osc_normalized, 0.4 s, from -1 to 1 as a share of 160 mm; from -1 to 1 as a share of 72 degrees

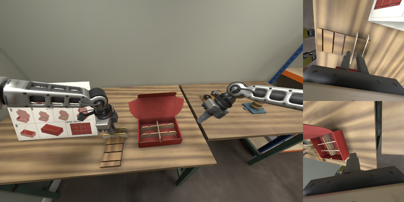R 414 -295 111, 1 47 -88, -2 -88 -47, 0. L 424 155 87, 0 1 -100, 100 -3 0, 20. Base. Head -6 42. Camera 123 -10 534, 74 -8 -67, -11 -99 0

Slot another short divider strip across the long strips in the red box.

[0.000, 0.000, 0.000, 0.000, 0.000, 0.000, 1.00, 0.002, -0.003, -0.167, 0.000, 0.000, 0.000, 0.63, 0.000, 0.000, 0.000, 0.000, 0.000]
